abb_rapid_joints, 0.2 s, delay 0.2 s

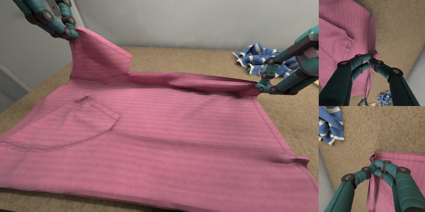R joints 61 71 -69 124 50 -70 -106, 449 -248 870, 42 -1 -91, -91 -1 -42, 0, tips 0 2 142, 12 13 145, -12 10 145. L joints 108 78 -107 114 -82 55 54, 454 239 973, 19 -14 -97, 98 0 20, 0, tips 0 3 146, 12 -9 147, -12 -10 147. Torso joints 486. Base. Head 6 49. Camera 186 8 1040, 66 7 -75, 10 -100 0
T_ROB_R: MoveAbsJ [61.5,71.1,-69.2,123.7,50.4,-70.3,-106.4], vmax, fine, tool0;
T_ROB_R: g_MoveTo 0.0;
T_ROB_R: Set_thumb [0.0,1.9,142.4];
T_ROB_R: Set_index [11.5,13.3,144.7];
T_ROB_R: Set_middle [-11.5,10.1,145.4];
T_ROB_L: MoveAbsJ [108.0,77.5,-106.6,114.3,-81.8,54.5,53.8], vmax, fine, tool0;
T_ROB_L: g_MoveTo 0.0;
T_ROB_L: Set_thumb [0.0,2.9,145.5];
T_ROB_L: Set_index [11.5,-9.5,146.7];
T_ROB_L: Set_middle [-11.5,-10.0,146.7];
Set_torso [486.5];
Set_base [0.0,0.0,0.0];
Set_head [5.7,48.7];

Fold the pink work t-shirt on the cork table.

T_ROB_R: MoveAbsJ [56.8,73.0,-69.7,130.6,38.3,-70.1,-99.2], vmax, fine, tool0;
T_ROB_R: Set_thumb [0.0,11.5,136.2];
T_ROB_R: Set_index [11.5,6.1,141.9];
T_ROB_R: Set_middle [-11.5,-0.7,140.9];
T_ROB_L: MoveAbsJ [104.9,87.1,-106.6,125.9,-85.8,48.1,56.0], vmax, fine, tool0;
T_ROB_L: Set_thumb [0.0,-14.5,135.8];
T_ROB_L: Set_index [11.5,4.9,140.7];
T_ROB_L: Set_middle [-11.5,4.6,140.2];
Set_head [5.8,48.8];
